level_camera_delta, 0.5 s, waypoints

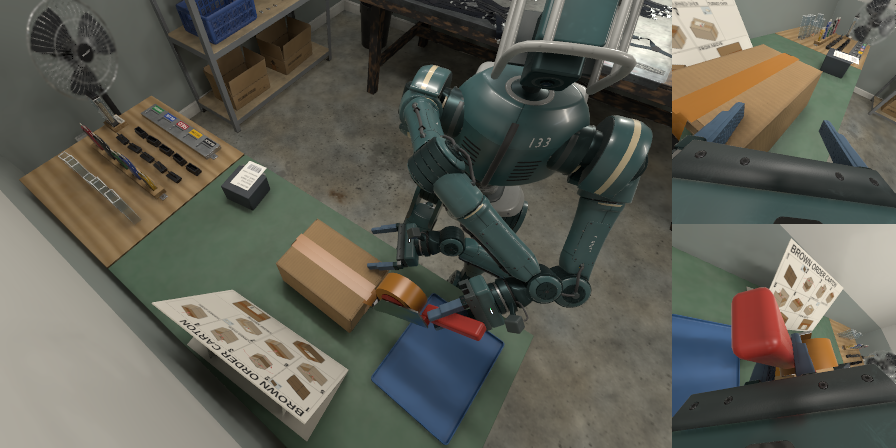R 190 705 194, -87 45 -20, -49 -78 38, 22. L 83 834 433, -91 40 13, 16 4 99, 105. Base. Camera 1830, -3 85 52, 100 3 0

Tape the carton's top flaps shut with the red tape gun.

R483507512501500501478 L500516498504501494500 B500500500
